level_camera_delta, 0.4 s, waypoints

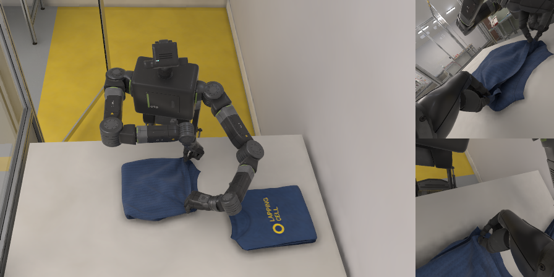R 31 1624 1257, -28 94 -21, 75 35 57, 0, tips 17 39 124, 18 55 125, 7 46 63, -10 43 55, -22 42 50. L 56 1623 1010, -32 94 13, 87 35 -35, 0, tips 13 -43 124, 22 -51 126, 2 -49 126, -13 -47 121, -27 -49 109. Base. Camera 2465, 6 76 65, 100 -8 0

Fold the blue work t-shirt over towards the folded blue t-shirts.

R501505501500500500507t498489500i497511500m499498509r500497507l501498505 L503504498499500500509t502513500i499487500m501487499r500481501l499483501 B500500500
